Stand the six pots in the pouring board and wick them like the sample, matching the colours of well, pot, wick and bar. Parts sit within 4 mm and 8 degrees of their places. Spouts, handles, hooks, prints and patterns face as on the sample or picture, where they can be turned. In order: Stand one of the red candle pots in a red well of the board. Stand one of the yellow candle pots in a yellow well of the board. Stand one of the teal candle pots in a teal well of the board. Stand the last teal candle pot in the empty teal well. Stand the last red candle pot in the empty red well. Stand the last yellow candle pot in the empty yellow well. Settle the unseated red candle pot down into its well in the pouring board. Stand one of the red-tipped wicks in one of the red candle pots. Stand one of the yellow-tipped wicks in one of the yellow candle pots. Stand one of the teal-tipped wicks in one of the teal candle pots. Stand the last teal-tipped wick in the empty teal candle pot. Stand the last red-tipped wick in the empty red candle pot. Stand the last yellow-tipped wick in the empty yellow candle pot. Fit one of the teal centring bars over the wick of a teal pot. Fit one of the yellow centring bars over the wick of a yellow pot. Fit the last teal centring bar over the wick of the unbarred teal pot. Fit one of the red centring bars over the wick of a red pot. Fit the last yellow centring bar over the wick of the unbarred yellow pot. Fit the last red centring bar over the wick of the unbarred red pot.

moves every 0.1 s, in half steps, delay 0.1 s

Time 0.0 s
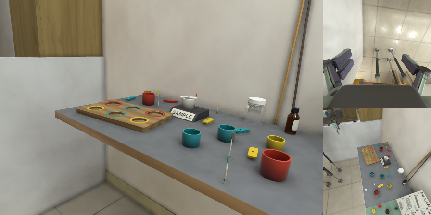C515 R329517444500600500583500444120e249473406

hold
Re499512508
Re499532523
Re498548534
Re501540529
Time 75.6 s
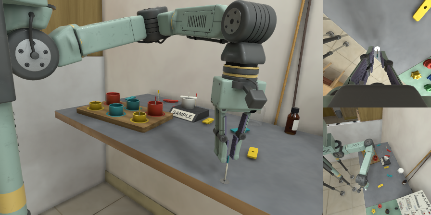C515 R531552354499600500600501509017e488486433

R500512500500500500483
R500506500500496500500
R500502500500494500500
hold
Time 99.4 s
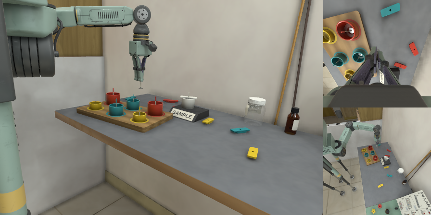C515 R471535486500600502569499572001e387485462

R412498427
R407500433
R404502441
R403508447
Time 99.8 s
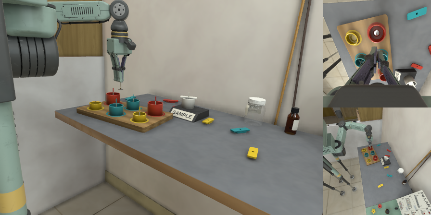C515 R452535470500600501569499572001e367485451

R410520452
R423530462
R449536476
R476534490
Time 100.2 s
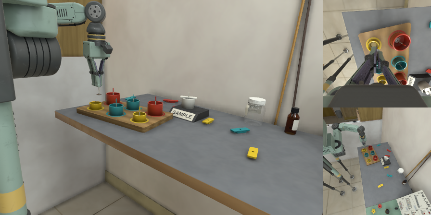C515 R434540460500600501569499573001e349490436

R493520497
R498506499
hold
hold
R500514500
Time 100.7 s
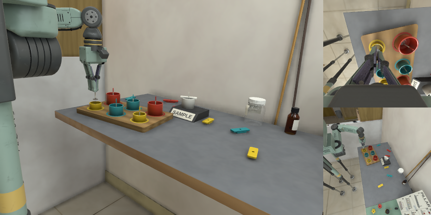C515 R432543460500600500569500572001e347493434

R500528500
R500532500
R500530500
R500526500
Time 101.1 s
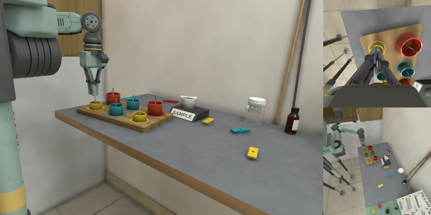C515 R432548460500600500569500572001e346496434

R500522500
R500514500
R500508500
R500504500
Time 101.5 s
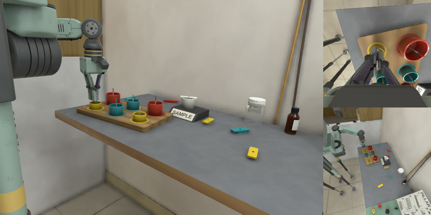C515 R432553460500600500569500572001e346498434

hold
hold
R500502500500500500510
R500502500500500500507
hold
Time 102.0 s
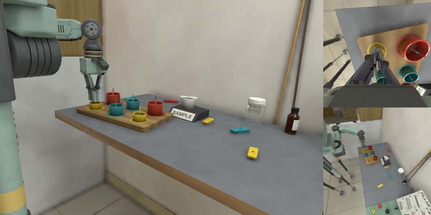C515 R432553460500600500569500572003e346498434

hold
hold
hold
R500480500
R501460503500500500540
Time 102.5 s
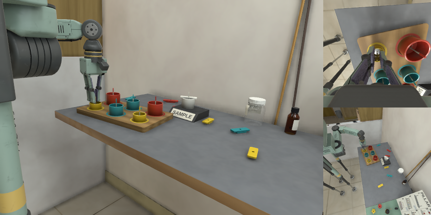C515 R432553460500600500569500572013e346498434

R508446517500498500540
R517438536500496500540
R530448561500492500540
R541466581500488500540
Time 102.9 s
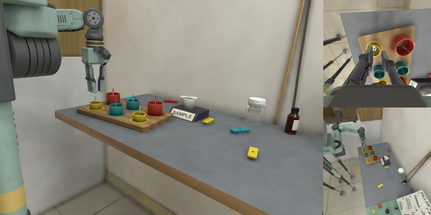C515 R434542463500600500568500574026e349493436

R545482592500486500540
R546492594500486500538
R546498594500486500500
R547504597502484501500
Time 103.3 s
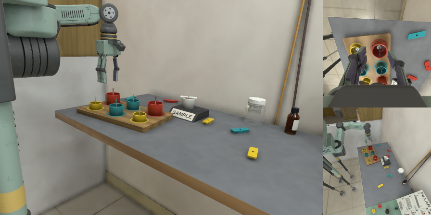C515 R443537482500600499560501580062e361488448

R546512594503484499500
R546522594503486499500
R542538588503486499500
R537554579503486499500
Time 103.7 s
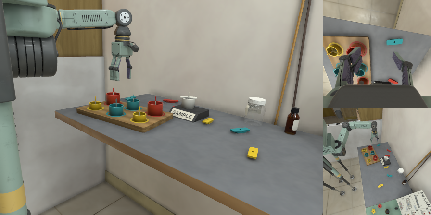C515 R453539503500600499551501586082e376489458

R527566558502488501500
R517570536502492501500
R509558519504494500500
R503542508
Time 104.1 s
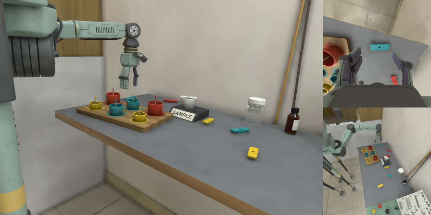C515 R459551516500600499544501590082e386495464

R501520503
R500506500
hold
hold
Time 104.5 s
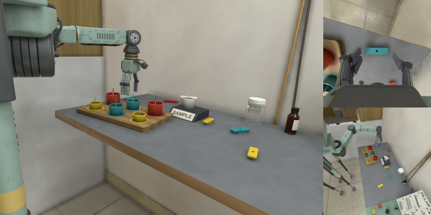C515 R460557517500600500542500591082e386498464

R500514500500504500500
R500526500498506499500
R500528500
R500524500
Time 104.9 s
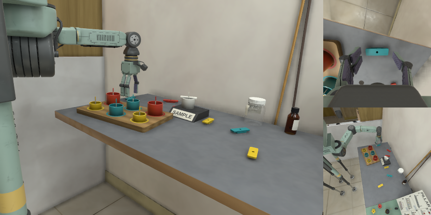C515 R460560517500600500544500590082e386499465

R500518500
R500510500502500501479
R500504500500498500500
R500502500500494500500
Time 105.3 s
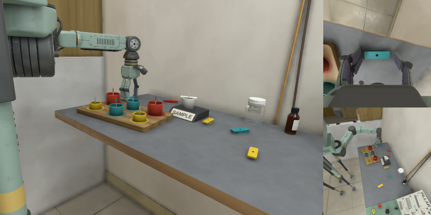C515 R460564517500600500545500589081e386501465

hold
R500500500
hold
hold
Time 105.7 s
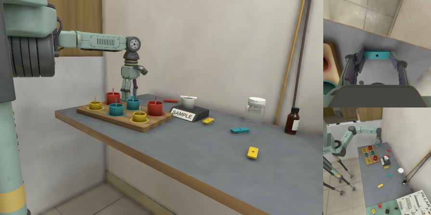C515 R460564517500600500542500591066e386501465

R501482498500500500494
R500460496500496500500
R499440487500488500500
R498432475500478500500
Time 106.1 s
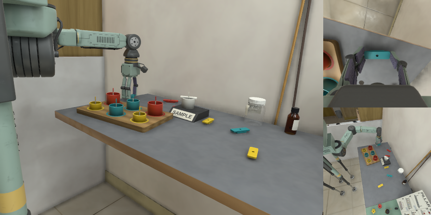C515 R460560517500600500541500591066e386499465

R498436464500470500500
R497448457498464499500
R497458451498464499500
R495466446499464502500
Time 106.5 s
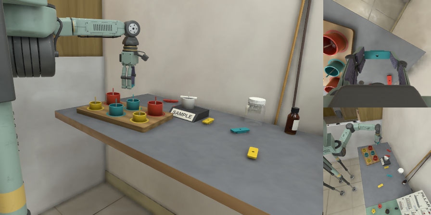C515 R460546509501600501521499598065e383491462

R496472444499464502500
R495478441498464499500
R497482437498462499500
R497484436498462499500
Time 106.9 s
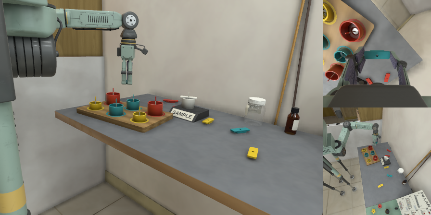C515 R459540497500600501494499600065e378486458

R497486437498464499500
R497490437498464499500
R496492435499464502500
R496494435499464502500e484482482
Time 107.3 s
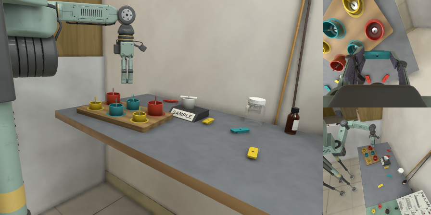C515 R458537483501600500467500594065e373480453

R497494436498464499500e484496487
R497496437498464499500e483514495
R495498437498464499500e485508494
R497500437498464499500e489488486
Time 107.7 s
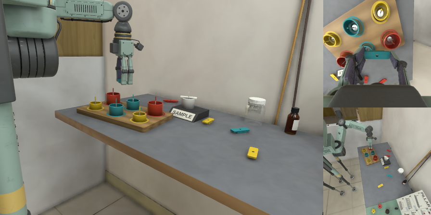C515 R458536469500600501442500582065e369479450

R497502436500464500500e492488488
R496506435499464502500e496510500
R495514432497468501500e493514501
R496522435498474499500e493504497
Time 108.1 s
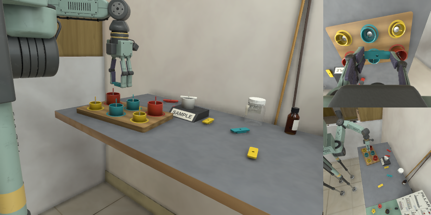C515 R457536455500600501422499563065e367478448

R498526454500484500500e496498498
R499524478498494499500
R499516493498498499500
hold
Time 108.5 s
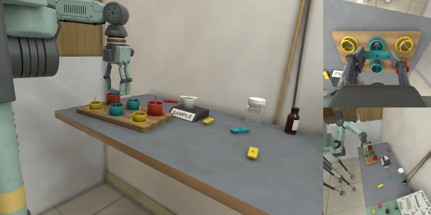C515 R456541445500600500415500552065e366479448

hold
hold
R502514501
R502530501
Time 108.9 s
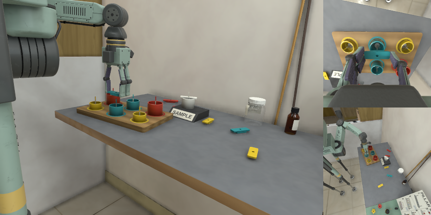C515 R456542444500600500415500552065e366479448

R500534500
R500532500
R500528500
R500524500
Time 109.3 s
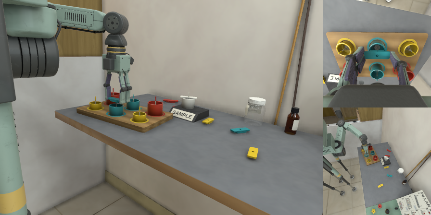C515 R457549444500600500414500552065e366482449

R500516500
R500510500
R500504500
hold
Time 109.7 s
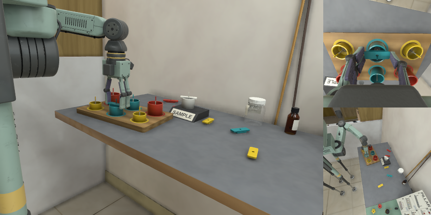C515 R457553444500600500415500552065e367483450

hold
R500502500500500500511
hold
hold
hold
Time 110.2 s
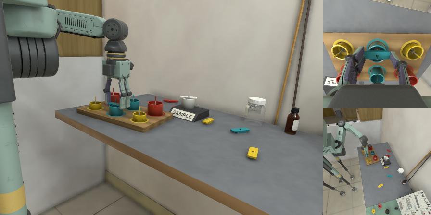C515 R456553444500600500415500552069e366483450

hold
hold
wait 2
R500480500
R503460497
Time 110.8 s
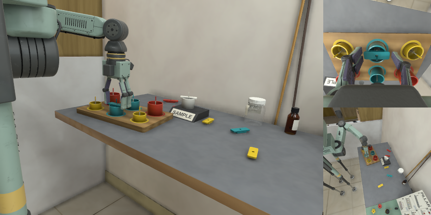C515 R457553444500600500415500552077e367483450

R522450485500502500500
R545452472499508502500e552476525
R569466460499518502500e586504553
R584484452500526500500e605512559
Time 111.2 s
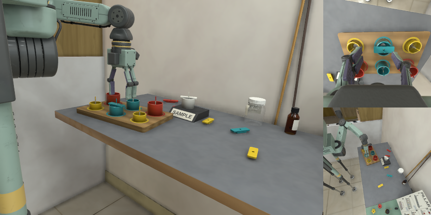C515 R463542440500600500417500556077e372479452

R586494448500532500500e612502549
R579498449500536500500
R581500450501538498500
R580502452501538498500
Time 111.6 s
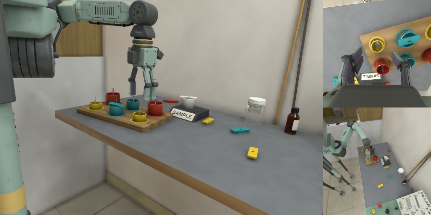C515 R482541429499600500433499574077e395479462

R580502452498538499500
R579502454498538499500
R580502452499538497500
R580502452501538498500
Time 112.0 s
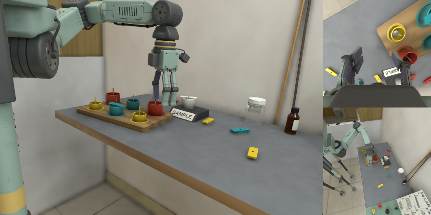C515 R499541419499600500457500590077e419478465

R578502451501538498500
R580504452500538500500
R579506454498538499500
R580508452499538497500e589522475
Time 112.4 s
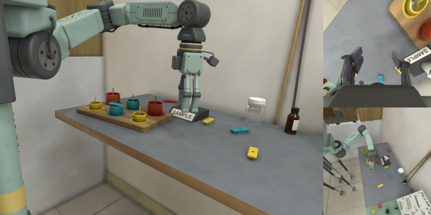C515 R517542409499600500485500599077e441479462

R577508453501536498500
R578510451501538498500
R579512454499538497500
R579514454499538497500
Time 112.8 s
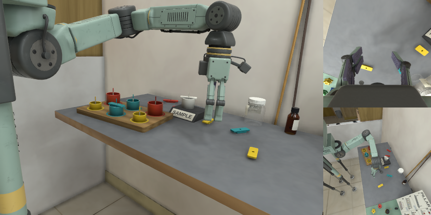C515 R534544399499600500513500599077e461483456

R580518452501538498500
R576524455501534498500
R571534457499528497500
R563542464499520497500
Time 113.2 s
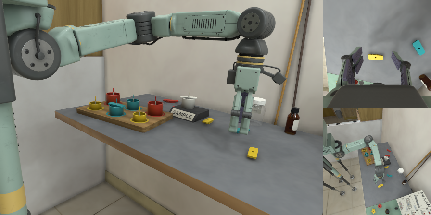C515 R551549389499600500539500592077e478488445

R543540477501510498500
R520534489501504498500
R505518498
R501506503
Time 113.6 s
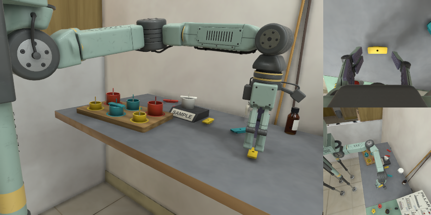C515 R559557384500600500546500589077e486493438

hold
R500500500
R500502500
R500514500500502500500
R499526502500504500500
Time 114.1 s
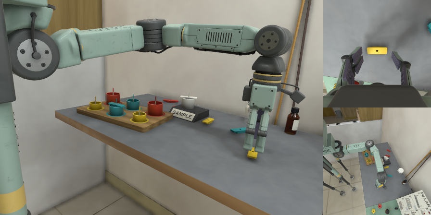C515 R559557384500600500546500589077e486494438

R500528500500504500500
R500522500
R500516500
R500510500500500500478
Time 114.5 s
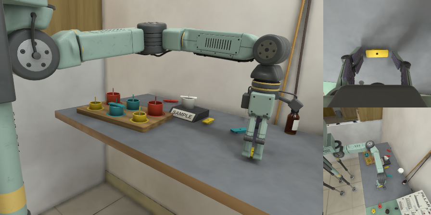C515 R559562384500600500548500588077e487496438

R500504500500498500500
R500502500500494500500
hold
hold
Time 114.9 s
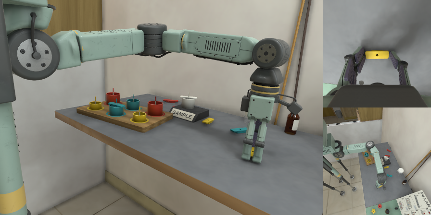C515 R559564384500600500546500589064e487497438

hold
hold
R500500500500500500494
hold
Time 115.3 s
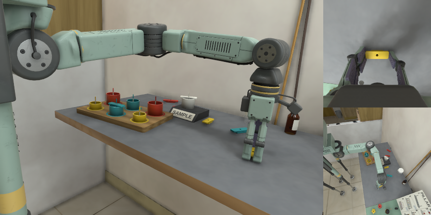C515 R559564384500600500546500589059e487497438

hold
R497480501
R491460505500504500500
R474448515500514500500
R458444526499522502500
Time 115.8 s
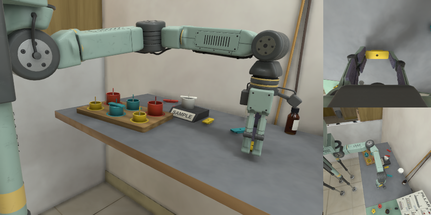C515 R557558385501600500548499588059e486495439

R449454532499530502500
R446466533499536502500
R444476533500538500500
R444480533500538500500
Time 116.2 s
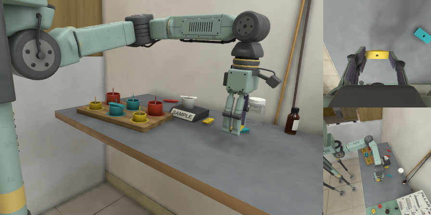C515 R546549392501600500567500574059e476490447

R444482534501538503500
R444486534501538503500
R444490534499538502500e450510535
R442490534499536502500e445510535
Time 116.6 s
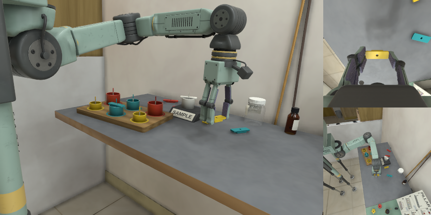C515 R534545399501600500586499552059e465489455

R441492535499536502500e444510533
R443492536502538501500
R443494536502538501500
R441496535499538502500
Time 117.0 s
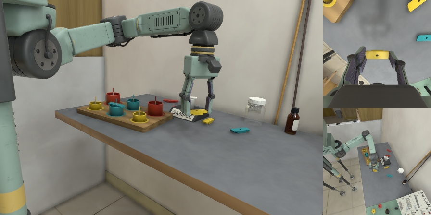C515 R521543406501600500597499525059e453491462

R444496534499536502500
R444496534501536503500
R442496534501538503500
R442498534500538500500
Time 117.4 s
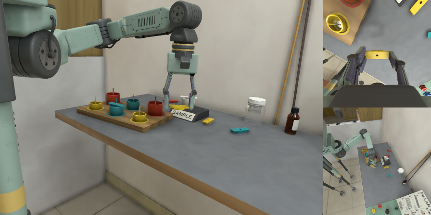C515 R508543414500600500600500498059e439494467

R441498535500538500500e424496510
R444498534499536502500e423486506
R441498535499536502500e424502504
R440500537499536502500e421504501
